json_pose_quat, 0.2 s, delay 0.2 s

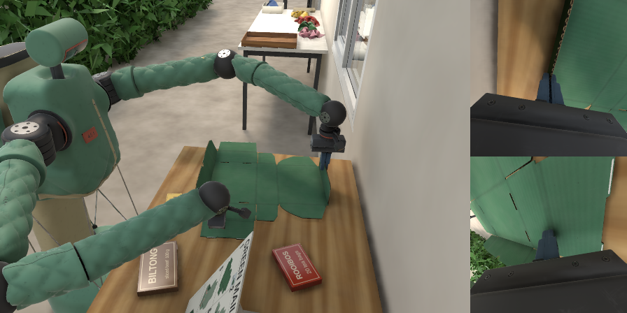R 686 -255 17, -5 58 -81, 8 -81 -58, 0. L 1011 18 61, 0 0 -100, -100 -10 0, 2. Base. Camera 869 -1055 753, -14 83 -53, 99 17 0
{"right": {"position": [0.686, -0.255, 0.017], "rotation": [0.304, -0.951, -0.046, 0.010], "gripper": 0.000}, "left": {"position": [1.011, 0.018, 0.061], "rotation": [0.002, -0.740, 0.672, 0.000], "gripper": 0.002}, "base": [0.000, 0.000, 0.000]}

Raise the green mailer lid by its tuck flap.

{"right": {"position": [0.686, -0.255, 0.012], "rotation": [0.302, -0.952, -0.043, 0.012]}, "left": {"position": [0.997, 0.016, 0.132], "rotation": [0.003, -0.740, 0.673, 0.000], "gripper": 0.000}}
